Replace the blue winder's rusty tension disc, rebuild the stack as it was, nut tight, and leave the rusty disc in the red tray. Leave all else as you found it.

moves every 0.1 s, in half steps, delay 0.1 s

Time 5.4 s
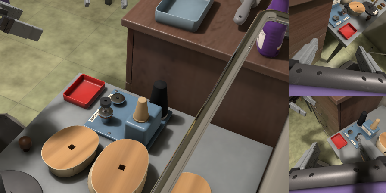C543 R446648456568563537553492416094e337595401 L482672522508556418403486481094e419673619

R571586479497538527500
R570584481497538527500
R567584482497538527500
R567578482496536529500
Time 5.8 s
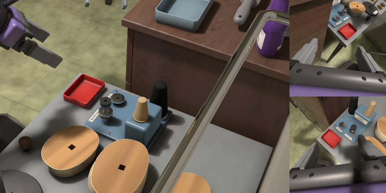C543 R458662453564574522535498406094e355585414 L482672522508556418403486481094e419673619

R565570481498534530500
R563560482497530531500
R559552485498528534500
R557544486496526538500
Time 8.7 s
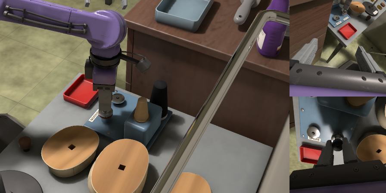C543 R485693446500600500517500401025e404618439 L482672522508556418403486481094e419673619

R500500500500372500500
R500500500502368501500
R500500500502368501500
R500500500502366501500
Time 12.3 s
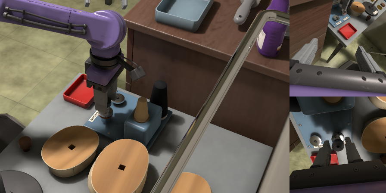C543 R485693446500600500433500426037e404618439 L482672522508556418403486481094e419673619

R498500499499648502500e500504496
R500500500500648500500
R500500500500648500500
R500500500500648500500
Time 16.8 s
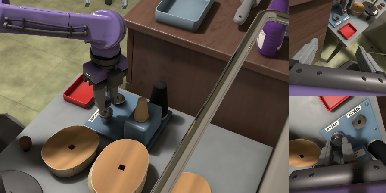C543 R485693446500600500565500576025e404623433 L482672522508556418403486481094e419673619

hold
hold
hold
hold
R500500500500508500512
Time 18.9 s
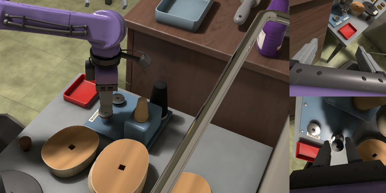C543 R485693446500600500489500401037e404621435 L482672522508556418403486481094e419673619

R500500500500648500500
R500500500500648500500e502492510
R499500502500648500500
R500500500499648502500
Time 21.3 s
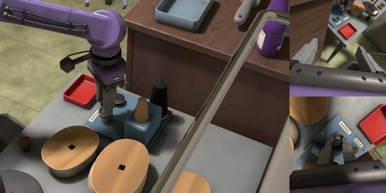C543 R485693446500600500433500574025e404618438 L482672522508556418403486481094e419673619

R500500500500352500500e500504496
R500500500500352500500
R500500500500352500500
R500500500500352500500
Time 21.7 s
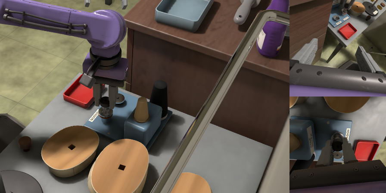C543 R485693446500600500400500490025e404619437 L482672522508556418403486481094e419673619

R500500500500352500500
R500500500500352500500
R500500500500352500500
R500500500500352500500
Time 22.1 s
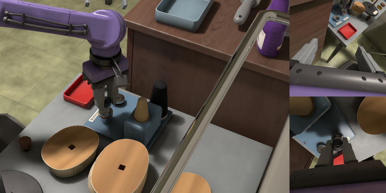C543 R485693446500600500432500426025e404620435 L482672522508556418403486481094e419673619

R500500500500352500500e501502498
R500500500500352500500
R500500500500352500500
R500500500500350500500
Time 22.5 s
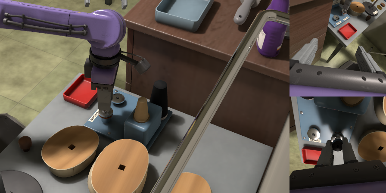C543 R485693446500600500509500400025e404621435 L482672522508556418403486481094e419673619

R500500500500350500500
R500500500500352500500
R500500500500352500500
R500500500500352500500
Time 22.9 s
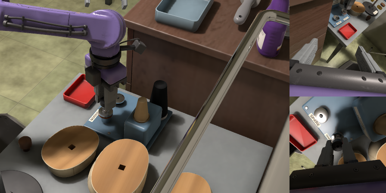C543 R485693446500600500586500449025e404622434 L482672522508556418403486481094e419673619

R500500500500352500500
R500500500500352500500
R500500500500352500500e499498502
R500500500500352500500
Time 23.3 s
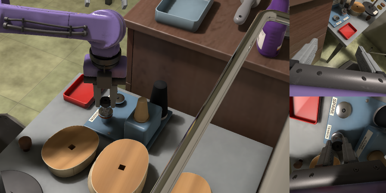C543 R485693446500600500598500519025e404623433 L482672522508556418403486481094e419673619

R500500500500352500500
R500500500500376500500
R500500500500420500500
hold
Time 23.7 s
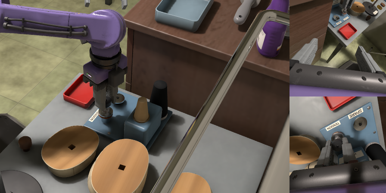C543 R485693446500600500559500581025e404623433 L482672522508556418403486481094e419673619

hold
hold
hold
R500500500500506500512
R500500500500518500500
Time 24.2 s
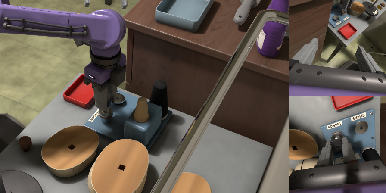C543 R485693446500600500557500582025e404623433 L482672522508556418403486481094e419673619

R500500500500554500500
R500500500500592500500
R500498500500622500500
R500498500500634500500
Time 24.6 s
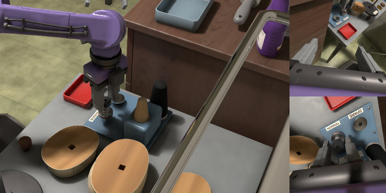C543 R485693446500600500585500552037e404623433 L482672522508556418403486481094e419673619

R500498500500636500500
R500500500500636500500
R500500500500636500500e501492507
R500500500500638500500
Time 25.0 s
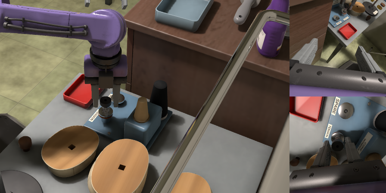C543 R485693446500600500599500488037e404623434 L482672522508556418403486481094e419673619

R500500500500638500500
R498500499500638500500
R498500499500638500500
R498500499500638500500
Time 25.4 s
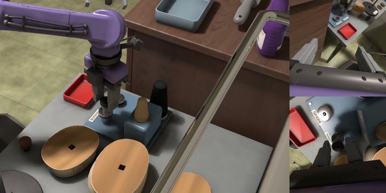C543 R485693446500600500554500416037e404622434 L482672522508556418403486481094e419673619

R500500500500638500500
R500500500500638500500
R500500500500638500500e502492510
R500500500500638500500
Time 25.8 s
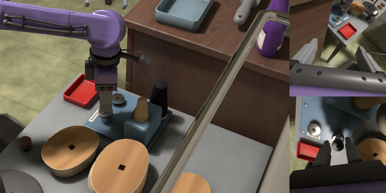C543 R485693447500600500489500401037e404621435 L482672522508556418403486481094e419673619

R500498500500636500500
R500500500500636500500
R500500500499636502500
R500500500499638502500
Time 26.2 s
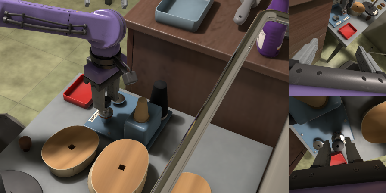C543 R485693446500600500417500444037e404620436 L482672522508556418403486481094e419673619

R500498500500638500500
R500498500500638500500
R498500499500638500500e500490509
R498500499500630500500
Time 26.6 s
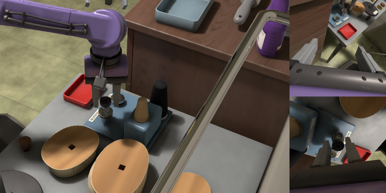C543 R485693447500600500400500509037e404619437 L482672522508556418403486481094e419673619

R500500500500594500500
R500500500500552500500
hold
hold
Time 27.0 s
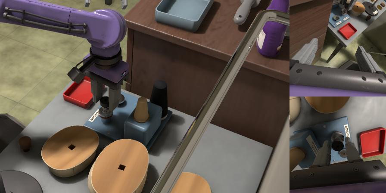C543 R485693446500600500417500557037e404618438 L482672523508556418403486481094e419673619

hold
hold
R499500502500494500463
R500500500500482500500
R500500500500446500500
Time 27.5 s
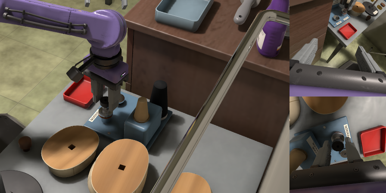C543 R485693446500600500417500556025e404618438 L482672522508556418403486481094e419673619

R500500500500408500500
R500500500500378500500
R500500500500366500500
R500500500500364500500
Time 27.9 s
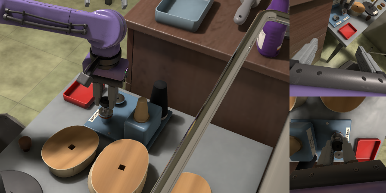C543 R485693446500600500400500510025e404619437 L482672522508556418403486481094e419673619

R500500500500364500500
R500500500500364500500
R500500500500362500500
R500500500500362500500e501502498
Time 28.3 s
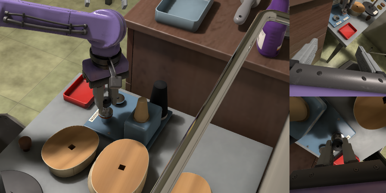C543 R485693446500600500422500438025e404621435 L482672522508556418403486481094e419673619

R500500500500362500500
R500500500500362500500
R500500500500362500500
R500500500500362500500
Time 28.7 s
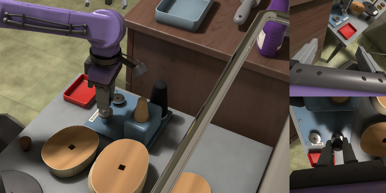C543 R485693446500600500488500401025e404621435 L482672522508556418403486481094e419673619

R500500500500362500500
R500500500502362501500
R500500500502362501500
R500500500500362500500
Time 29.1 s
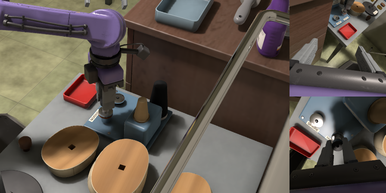C543 R485693446500600500569500427025e404622434 L482672522508556418403486481094e419673619

R500500500500362500500e503498503
R500500500500362500500
R500500500500362500500
R500500500500362500500
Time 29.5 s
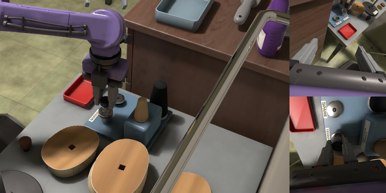C543 R485693446500600500600500496025e404622434 L482672523508556418403486481094e419673619

R500500500500362500500
R500500500500362500500
R500500500500370500500
R500500500500406500500
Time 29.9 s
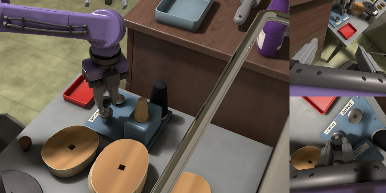C543 R485693446500600500574500567025e404623433 L482672522508556418403486481094e419673619

hold
R500500500500482500500
hold
hold
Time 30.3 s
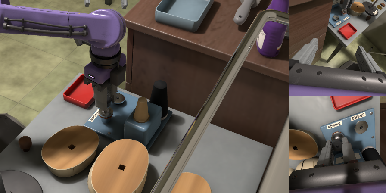C543 R485693446500600500557500582025e404623433 L482672522508556418403486481094e419673619

hold
R500500500500506500512
R500500500500518500500
R500500500500554500500
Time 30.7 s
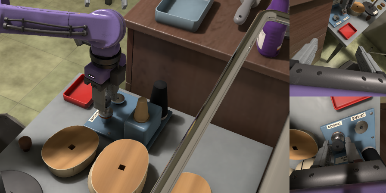C543 R485693446500600500560500580037e404623433 L482672522508556418403486481094e419673619

R500500500500592500500
R500500500500622500500
R500498500500634500500
R500500500500636500500e501492507
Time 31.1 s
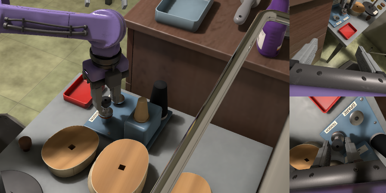C543 R485693446500600500594500535037e404623433 L482672522508556418403486481094e419673619

R498500499500636500500
R500500500500636500500
R498500499500638500500
R500500500500638500500
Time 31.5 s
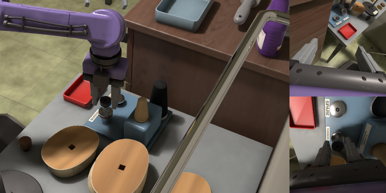C543 R485693446500600500587500451037e404622434 L482672522508556418403486481094e419672619

R500500500500638500500
R500500500500638500500
R500498500500638500500
R500498500500638500500
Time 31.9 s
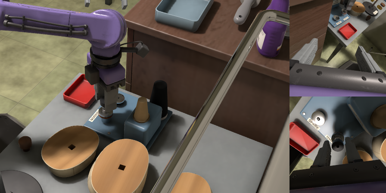C543 R485693447500600500536500407037e404622434 L482672522508556418403486481094e419672619

R500500500500638500500e502492510
R500500500500638500500
R500500500500636500500
R498498499500636500500
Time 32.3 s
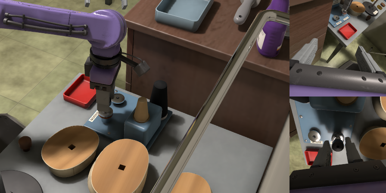C543 R485692447500600500452500412037e404620435 L482672523508556418403486481094e419673619

R498500499500636500500
R498500499499638502500
R500500500499638502500
R499500502500638500500
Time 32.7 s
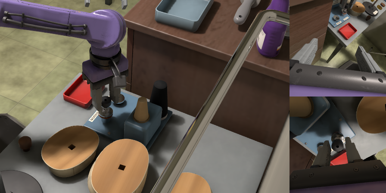C543 R485693446500600500408500462037e404620436 L482672522508556418403486481094e419673619

R500500500498638499500
R500500500500638500500e500490511
R500500500500630500500
R500500500500594500500
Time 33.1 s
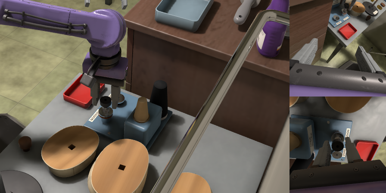C543 R485693446500600500407500537037e404619437 L482672522508556418403486481094e419673619

R500500500500552500500
hold
hold
hold
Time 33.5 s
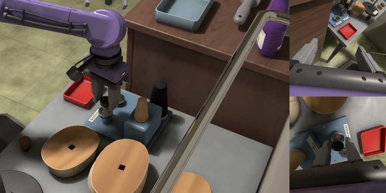C543 R485693446500600500418500557037e404618438 L482672522508556418403486481094e419673619

R500500500500494500463
R500498500500482500500
R498498499500446500500
R498498499500408500500
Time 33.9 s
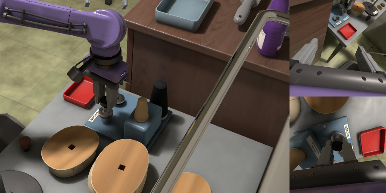C543 R485693447500600500410500544025e404618438 L482672522508556418403486481094e419673619

R498498499500378500500
R500498500500366500500
R500498500500364500500
R500498500500362500500
